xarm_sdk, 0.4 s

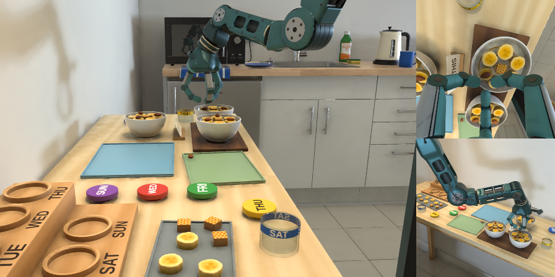R 464 -274 910, -3 -3 -100, -100 8 3, 21, tips 0 -19 137, 16 9 136, -16 9 137. Base. Camera 248 832 1109, 18 -95 -26, -98 -18 0
arm.set_servo_cartesian([464.2, -274.0, 910.2, 178.6, -1.8, -94.4])
arm.set_gripper_position(121)
arm.move_thumb(0.0, -19.1, 136.5)
arm.move_index(16.2, 9.3, 136.4)
arm.move_middle(-16.1, 9.3, 136.8)
base.move(0.0, 0.0, 0.0)

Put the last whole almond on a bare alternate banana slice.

arm.set_servo_cartesian([457.2, -180.1, 927.9, 178.9, -1.2, -89.5])
arm.set_gripper_position(140)
arm.move_thumb(0.0, -20.6, 136.5)
arm.move_index(17.8, 10.5, 136.4)
arm.move_middle(-17.5, 10.4, 136.9)
